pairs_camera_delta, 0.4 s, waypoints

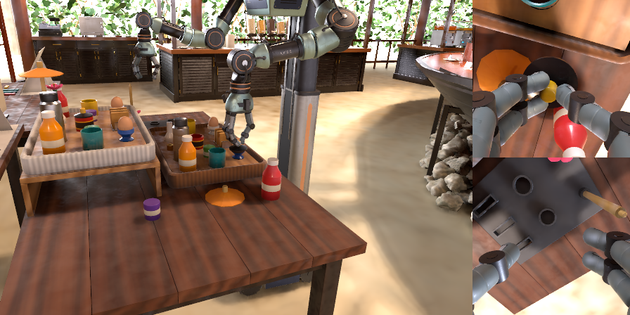R -405 -371 1590, -3 93 37, -98 -10 18, 55, tips 0 -37 146, 12 35 147, -12 35 146. L 8 -54 1078, -2 93 36, 83 -18 52, 5, tips 0 12 145, 12 -10 147, -12 -10 147. Base. Camera 1259, 3 -93 -37

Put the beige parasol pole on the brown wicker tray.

R: position x=+1 y=+0 z=-2 rotation rx=+0.2 ry=+0.0 rz=+0.1 grip=+1 thumb thumb_x=+0 thumb_y=+0 thumb_z=+0 index index_x=+0 index_y=+0 index_z=+0 middle middle_x=+0 middle_y=+0 middle_z=+0 | L: position x=+1 y=+1 z=-1 rotation rx=+0.2 ry=+0.0 rz=+0.0 grip=-5 thumb thumb_x=+0 thumb_y=-6 thumb_z=-2 index index_x=+0 index_y=+4 index_z=-1 middle middle_x=+0 middle_y=+4 middle_z=-1 | base forward=+12 left=-60 turn_left=+3.5
